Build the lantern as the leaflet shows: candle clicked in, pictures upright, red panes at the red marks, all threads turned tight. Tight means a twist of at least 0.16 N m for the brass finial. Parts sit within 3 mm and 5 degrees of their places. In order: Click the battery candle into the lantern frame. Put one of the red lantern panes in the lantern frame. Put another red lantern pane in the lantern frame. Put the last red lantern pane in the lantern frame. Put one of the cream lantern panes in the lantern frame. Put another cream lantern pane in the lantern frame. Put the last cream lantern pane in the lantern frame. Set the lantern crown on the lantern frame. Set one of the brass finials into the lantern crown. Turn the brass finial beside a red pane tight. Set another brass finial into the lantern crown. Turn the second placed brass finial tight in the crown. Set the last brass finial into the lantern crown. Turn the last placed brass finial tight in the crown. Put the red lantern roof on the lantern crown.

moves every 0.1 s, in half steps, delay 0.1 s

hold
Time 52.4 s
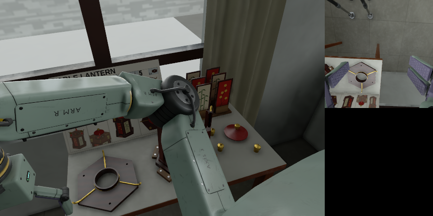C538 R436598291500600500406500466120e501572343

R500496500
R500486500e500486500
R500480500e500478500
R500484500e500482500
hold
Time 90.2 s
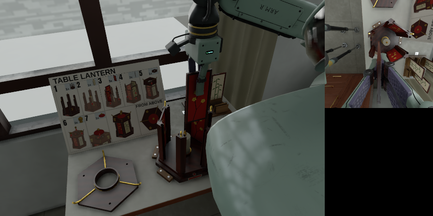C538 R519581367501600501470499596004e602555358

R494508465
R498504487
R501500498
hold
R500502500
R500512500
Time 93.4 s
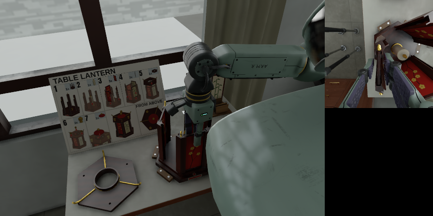C538 R518615361500600500470500595022e607571365

R513420550500500500503
R520452575
R523478592
R526498602
R526508603501500498504e500520513
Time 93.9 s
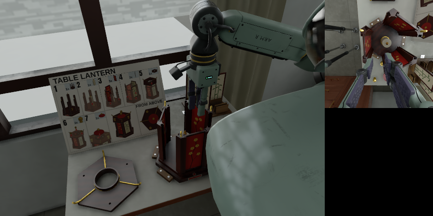C538 R522598375499600500470500595026e606569365

R524514601
R523520600e498510508
R523524599e496508507
R524526601502500501503
R523530600
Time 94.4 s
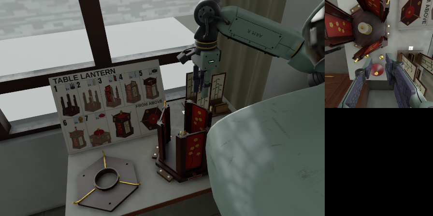C538 R528602402500600499470501595030e605574368

R523532600e485494510
R523530600e481488509
R525526593502500499503
R520526581
R514522560
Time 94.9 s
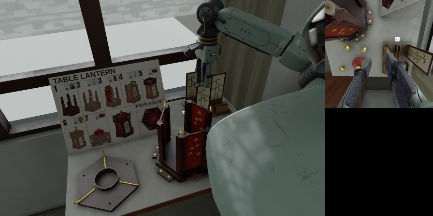C538 R535609428500600499470501595036e601575373

R509512534
R503504511
hold
hold
hold
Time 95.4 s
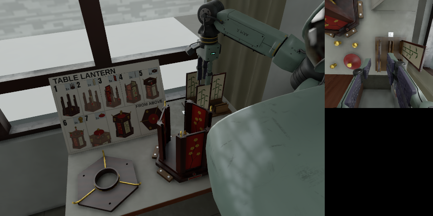C538 R536612436500600499470501595036e598577375

R500528500
R500556500502500501492
R499570502
R499564502500500500484
R500558500
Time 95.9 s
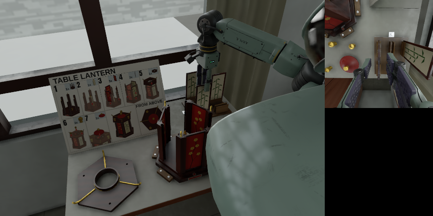C538 R536622436500600500470500595032e601582376

R500550500
R501532498
hold
R500500500
R500498500500500500480
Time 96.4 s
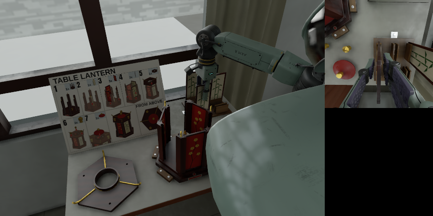C538 R536632436500600500470500595020e602587376

hold
R500500500
hold
hold
hold
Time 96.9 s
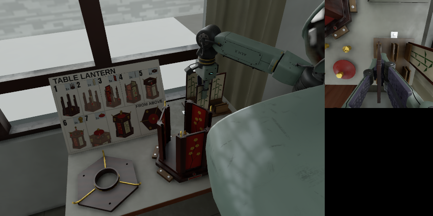C538 R536632436500600500470500595004e602587376

hold
hold
R500468500
R500434500
R497408497
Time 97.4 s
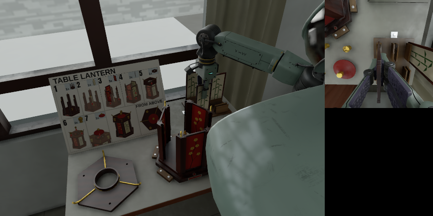C538 R537630436500600500470500595004e602586376

R495402494
R487398486
R477404472
R462416458
R453428447
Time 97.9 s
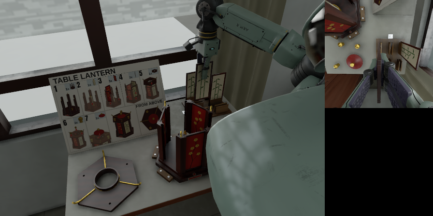C538 R534604433500600500470500595004e596573375

R446436436
R445442432
R444448429
R445454425
R442462420
